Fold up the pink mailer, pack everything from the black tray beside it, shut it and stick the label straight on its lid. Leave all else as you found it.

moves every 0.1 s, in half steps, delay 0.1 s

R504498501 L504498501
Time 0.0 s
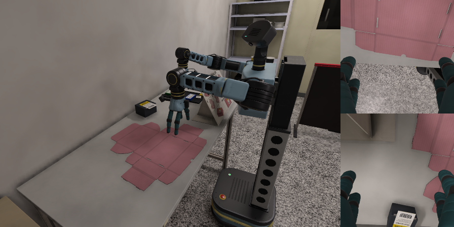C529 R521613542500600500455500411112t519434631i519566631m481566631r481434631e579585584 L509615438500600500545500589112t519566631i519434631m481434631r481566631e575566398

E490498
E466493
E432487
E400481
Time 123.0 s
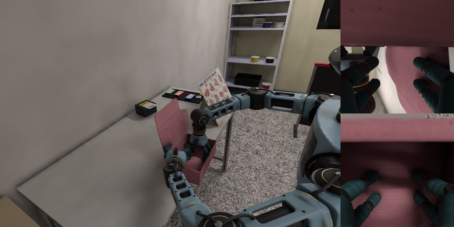C529 R534667444500600500589500454045t519467630i519528630m481532631r481467630e606601466 L507641425509526596400500509047t519530631i519466631m481466631r481533631e527603304

L581506414
L571500375t500501500r500503500
L545494381t500498499
L521494422t500497499r500499500
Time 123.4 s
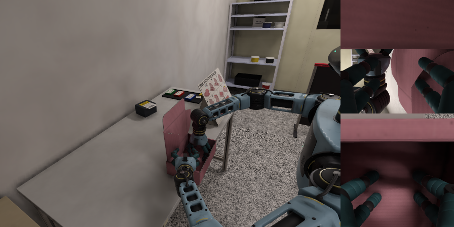C529 R534667444500600500589500454045t519467630i519529630m481533631r481468630e606600466 L517642413507526596400500508055t518537632i519466631m481466631r481536631e532603290

Lr500498500
hold
Lr500498500
hold
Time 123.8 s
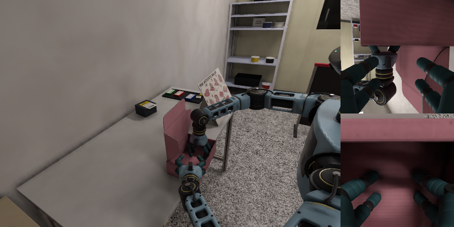C529 R534667444500600500589500454045t519467630i519529630m481533630r481467630e606601466 L519641403508526596400500508052t518534631i519466631m481466631r481535631e537601282

hold
R504484500 L507498484478508506500
R508444498 L511494468458514512500
R515404505 L514490457439518518500
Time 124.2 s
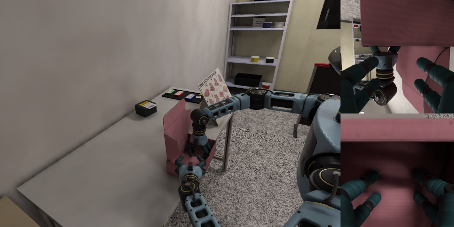C529 R534666444500600500589500454046t519467630i519530630m481532631r481467630e606600466 L520641403509528596400500510052t518534631i519466631m481466631r481534631e537600282

R532374523t500499500i500503500m500501500 L516490457425518522500e492432514
R546380549491502508500i500502500 L515492470413520527500e473432544
R543420556486504511500 L506496487429514522500e469442554
R528462542 L499498498455506515500e477462542
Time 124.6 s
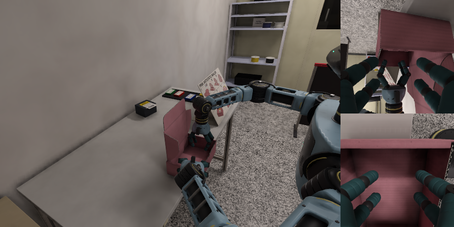C529 R537649446498600499589501454051t519466631i519533631m481533631r481467631e611592472 L523640396515562577403495523052t518534631i519466631m481466631r481534631e537589282

hold
L501500497
hold
hold
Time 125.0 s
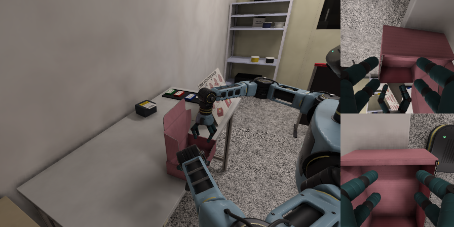C529 R540645452495600494588502452052t519466631i519534631m481534631r481467631e617591477 L522641395512577563404494526052t518534631i519466631m481466631r481534631e534584287

hold
R522498533484504512500 L506498506478506506500
R540494562466510525500 L510500513456512513500
R552494590446516542500 L519504540433518520500
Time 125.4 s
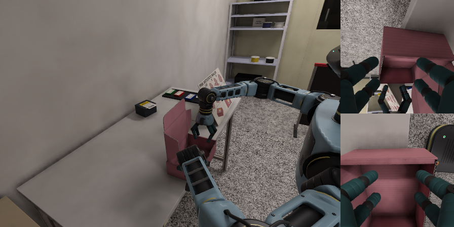C529 R541644452494599492588502452052t519466631i519534631m481534631r481467631e618592478 L522641395512578561404494527052t518534631i519466631m481466631r481534631e534584288

R552494602435520551500 L528510569421522524500
R543496598431522556500 L531516593418522526500
R530496587429524557500 L527522606424520525500
R517498571428524558500 L507532612448512518500e526492720
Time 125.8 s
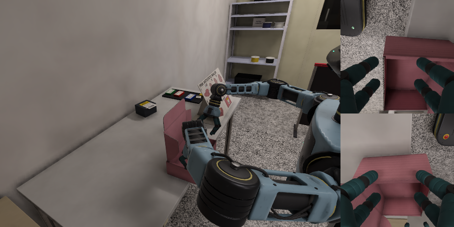C529 R547643464471590466582505444052t519466631i519534631m481534631r481467631e643600488 L525642401508595529408496539052t518534631i519466631m481466631r481534631e528571316

R506500560428524558500 L487546610
R493502546429524557500 L482588579
R476504538436522553500 L485624542
R436504537455518537500 L493616511
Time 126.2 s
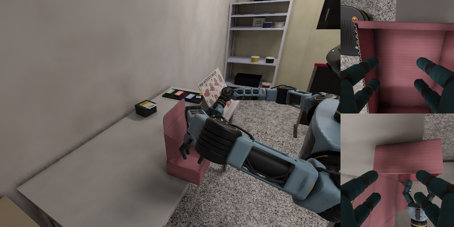C529 R549642477438550439571504430052t519466631i519534631m481534631r481467631e656610488 L524650421501600499411501545052t518534631i519466631m481466631r481534631e531573347

R398502532476510522500 L497582499
R401500495 L498550497
R433498452497502502500 L500536496
R488498426 L502522496
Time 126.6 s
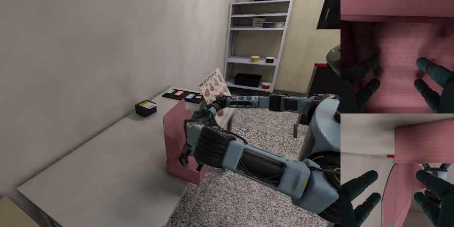C529 R535642482428526436566500425052t519466631i519534631m481534631r481467631e644618485 L523667422500600499411500545052t518534631i519466631m481466631r481534631e531581352

R527498421
R544500422
R540500420 L501520497t501499501
R513500417r500504501 Lm500499501
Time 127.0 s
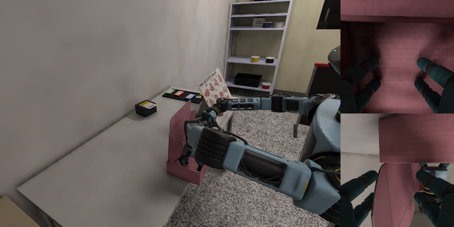C529 R536642470427526437565500424052t519466631i519534631m481534631r481463631e650619485 L523667422500600500411500546052t518535631i519467630m481467630r481535631e531582352

R481500418r500508501 Lt501499501i500499501
R448498429r500510501e452504494
R427500446r500511500e431504490
R429498471r500511500 Lt500498500
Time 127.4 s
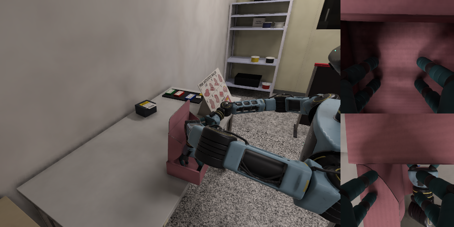C529 R537642459426526438564500424052t519466631i519534631m481534631r481460631e652619485 L524667423499600500411499546052t519535631i519467631m481467631r481535631e531582352

R440496494r500507499 Lm500498501
R454494509
R463496513r500499500 Lr500499500
R473496509r500495500 Li500499501
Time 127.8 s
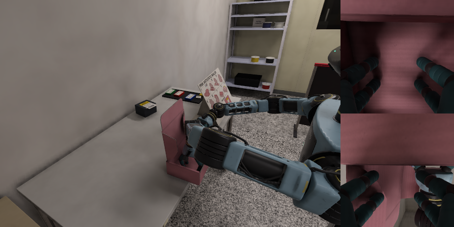C529 R526642455427526436566499425050t519468630i519534631m481534631r481472631e642620483 L523667423500600500411500546052t519534631i519466631m481467631r481534631e531582352

Rt499497501r500494500
Rt499495501
R502500496 Lm500498501
R548502483501500502500t499493501r500497501
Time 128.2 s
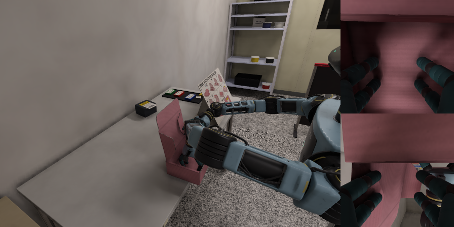C529 R523641456427526437565499424047t519470630i519534631m481534631r481468631e639619483 L523667423500600500411500545052t519535631i519467631m481467631r481534631e531582352

R598504473t500492501r500497501 Li500498502m500497502
R636502497 Lt500498500
R642496526t500501500r500498500 Lr500499501
R600494533r500499500
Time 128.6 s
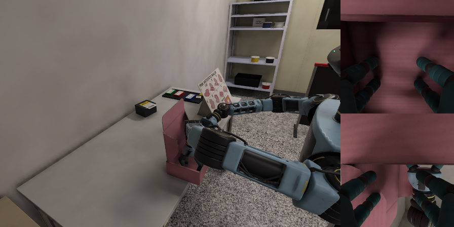C529 R532642454426526437565500424054t518463631i519534631m481534631r481466631e652619485 L523667423500600500411500545052t519534631i519466631m481466631r481534631e531582352

R552496520t500503500r500501500
Rr500501500 Lt499499500i500497501m500496501
Lt500501500r500498500
Lt500501500m500495500
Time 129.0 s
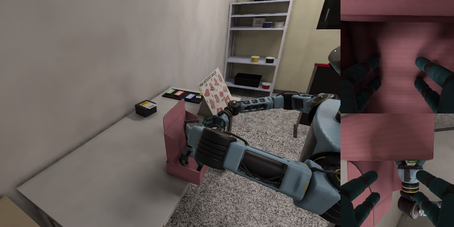C529 R548641458427526437565500424052t518465632i519534631m481534631r481466631e664616486 L523667423501600500411501545050t519533631i519467632m481467632r481534631e531582352

Li500497500
Lt500501500
Lt500502500i500497500
R502498499
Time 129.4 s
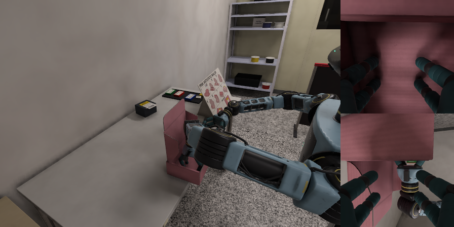C529 R548641458427526437565500424052t518466632i519534631m481534631r481466631e664616486 L523667423500600500411500545050t519533631i519466631m481467631r481534631e531582352

Lm500495501
Li500496501
R499500498
hold
Lt500502501
Lm500494501
R501488506515492502500t500503499i500496499m500495499r500504499
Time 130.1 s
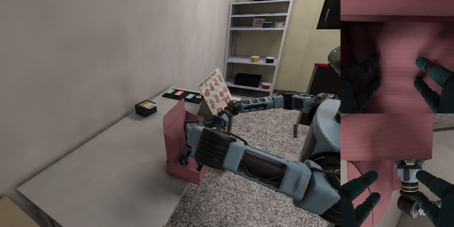C529 R549641458427526437565500424052t518466632i519534631m481534631r481466631e664616486 L523667423500600500411500545051t519533631i519466631m481467631r481534631e531582352

R508466516541478506500t500507499i500490499m500490499r500510499 Lt500503500
R511446526565466510500t500502500i500497500m500497500r500503500
R511436526578460513500i500501500m500502500r500499500
R508434521583456513500t500499500m500504500r500497500
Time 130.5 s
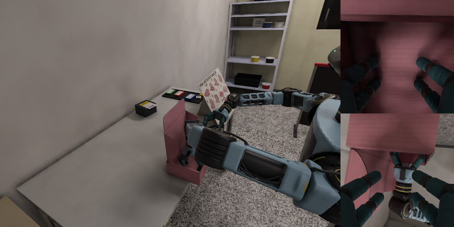C529 R550635461434538435574520436043t518470631i519528631m481528631r481471631e663612488 L523667423500600500411500545052t519535631i519466631m481466631r481534631e531582352

R506434513583456513500
R500434504583456513500t500503500i500495500m500495500r500505500 Lm500494501
R496434498583456513500t500506499i500490499m500489499r500511499 Li500496502
R489434486583456513500t500503500i500497500m500497500r500504500 Lt500501501
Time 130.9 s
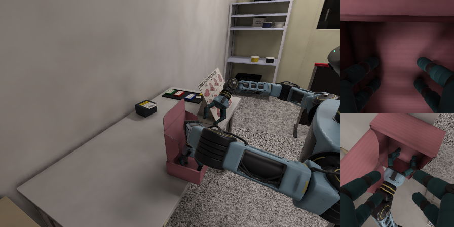C529 R551625464445562444583549473042t518470631i519529631m481529631r481471631e658604489 L523667423500600500411500545053t519535631i519466631m481466631r481534631e531582352

R481434476583456513500t500509498i500489497m500489497r500512497 Lt500500501
R472436465583456513500t500501501i500501501m500502501r500498501 Lm500494501r500499500
R465436458583458513500r500497501 L501520495500502500500i500496501r500499500
R460438454584458515500t500499501i500503502m500503502r500496502e427438484 Lr500500499
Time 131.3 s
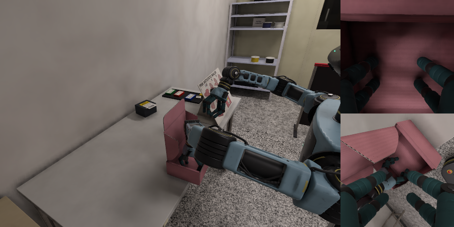C529 R549615461451580466579557522030t518476631i519522630m481523630r481478630e648597489 L523667423500600500411500545053t519535632i519466631m481465631r481534631e531582352

R457438451584456515500r500499500 Lr500500499
R449438454584456515500t500503499i500497499m500496499r500504499 Lt500499500r500501500
R433438459584456515500t500506498i500490497m500490497r500510497
R409440469582458516500t500503499i500496499m500495499r500504499
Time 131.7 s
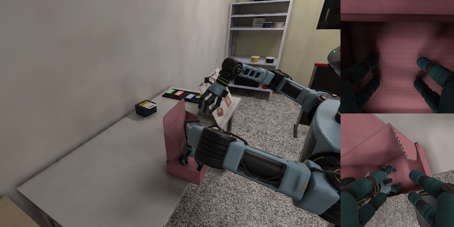C529 R542606455450586491566545561032t518476631i519524631m481524631r481476631e635586486 L523667423500600500411500546053t519535631i519466632m481465631r481534631e531582353

R382442478582456516500t500507498i500488497m500488497r500511497 Lm500496500
R375452491567464511500t500500501i500499500m500499500r500501500
R392470507542478503500t500505499i500492498m500491498r500509498 Li500496500
R415486521515490498500t500497502i500506502m500507502r500494502
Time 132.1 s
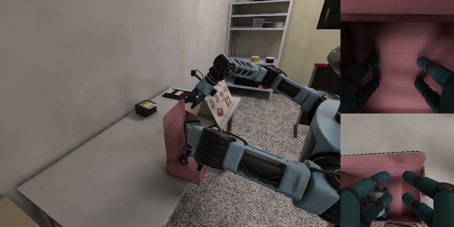C529 R522595451442580518543511590017t518482630i519515629m481515629r481485629e620577476 L523667423500600499411500546053t519535631i519466631m481465631r481534631e531582353

R428496532500498493500m500507502 Lt499498499
R443514530 Lr500499500
R461544521499502503500 Lm500498501
R470570516506500517500 Lt500499500
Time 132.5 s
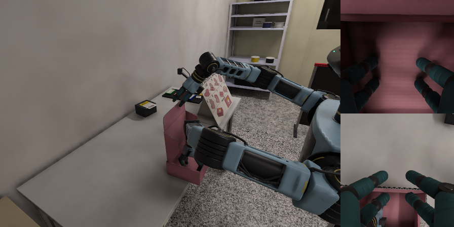C529 R511595456445581519541506591024t518480631i519520631m481520631r481480630e610575467 L523667423500600500411500546052t518533630i519466631m481464631r481534631e531582352

R464578522515500533500
R450572526520500541500 Li500497501
R435578532520500541500 Lt501500501m500498501
R427586537517500536500i500502501m500502501 Li500495501r500498501
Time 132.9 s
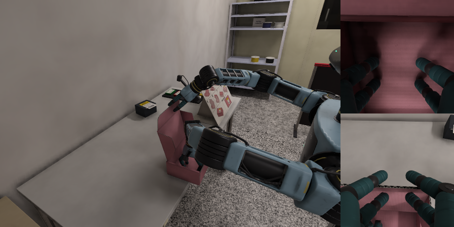C529 R505603459431568526540505591024t519479631i519520630m481520630r481479631e611580471 L524667422500600500411500546050t518533631i519467631m481467631r481535631e531583352

R432574534517500536500i500502501 L498520497
R450576526516500535500i500501501m500502501 Li500495501
R468586517514500531500m500502501 Lt500502501
R484588508513498525500m500501501
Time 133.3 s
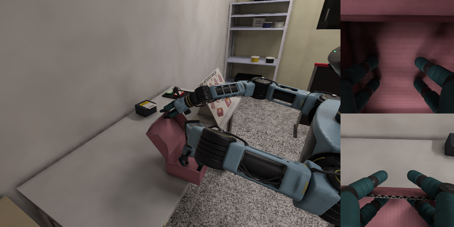C529 R494613464421552532540504592026t518479631i519522631m481521631r481479631e610589471 L523667423500600500411500546050t519532631i519466631m481465631r481533631e531582352

R500576500509498518500m500499500 Lt500503500
R512560493 Lr500501500
R520548490502500508500 Lt500504500m500499500
R525540487i500499500
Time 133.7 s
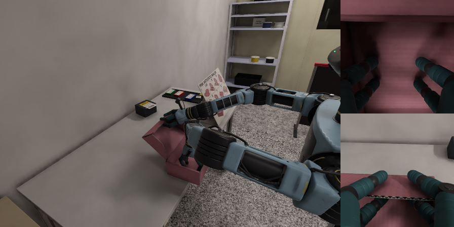C529 R493626465415540533538504592027t518479631i519522632m481521632r481479631e611598472 L523667423500600500411500546051t519533631i519466631m481465631r481533631e531582352

R528536485t500499500
R527530486 Lt500503501m500499501
Rm500501500
R504490500497502495500
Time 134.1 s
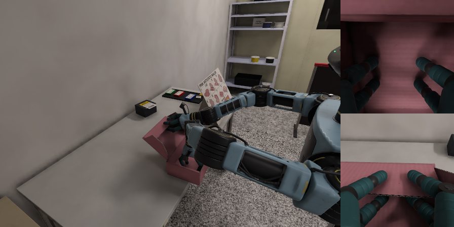C529 R498630462414538534538503593027t518478631i519522632m481521631r481479631e614601474 L523667423500600500411500546051t519534631i519466631m481465631r481534631e531582352

R490442506495502491500i500499500
R500402500492500486500t500501500i500499500
R532386483491500485500e511424510
R568390466t500498500i500503500m500502500r500497501
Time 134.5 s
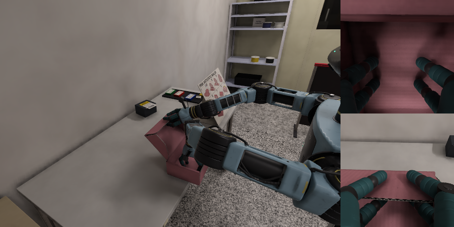C529 R498621462416543533538504592026t518479631i519521631m481521631r481479631e614597474 L523667423500600500411500546051t519533631i519466631m481465631r481534631e531582352

R593402457498500497500 Lt500504500i500495501r500501500
R609418455502500503500t500495500i500505500m500505500r500495501
R618432456504500507500r500496500
R603450466504502507500 Lm500499500
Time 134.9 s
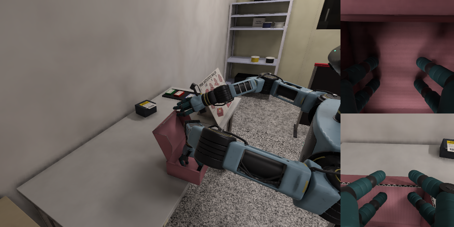C529 R514604455416544532538504592033t518475631i519524632m481524631r481476632e621587479 L523667422500600500411500546052t519534631i519466631m481466631r481534631e531582352

R565472479m500501500 Lr500502501
R527490491 Lt500503501
Lm500499501
Li500494501
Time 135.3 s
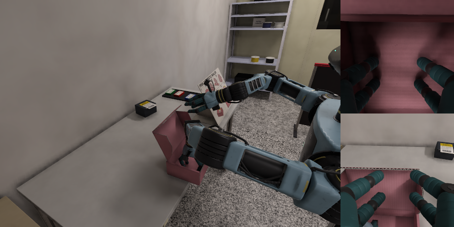C529 R525599452415542534539504592036t518474631i519526632m481526631r481474631e628585483 L524667422500600500411500546052t519535631i519466631m481466631r481534631e531582352

hold
R505500504 L500518496
R532494530 L500508500t500502500
R564488559 L500494507503500505500
R589482582 L494482529516500530500
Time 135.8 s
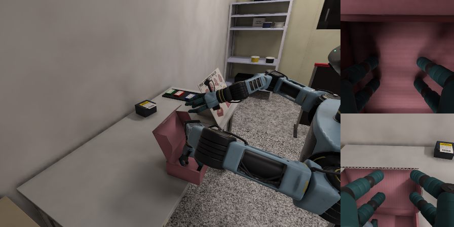C529 R526599453416542534539504592036t518474631i519526632m481526631r481474631e630585484 L523667423500600500411500546053t519535631i519466631m481466631r481534631e531582352

R603480589e639506533 L490472553531500559500t500499500m500501500
R608478589e645504520 L488466568542500580500t500498500i500499500r500500499e531448532
R605480584 L485466572544500584500i500504499m500501499r500499499e530474538
R573486559 L475474562534502559500
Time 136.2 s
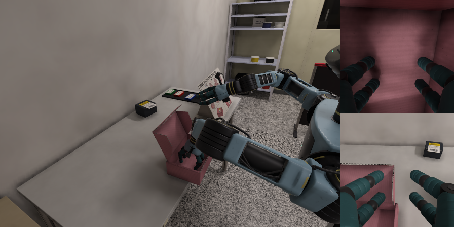C529 R541596468415542534538504592036t518474631i519526632m481526631r481474631e651586489 L521663430474596512415472544058t519535631i519461632m481465632r481535632e534575355

L460486550520502532500
L446496535i500502500
L442500528
L443498525i500501500
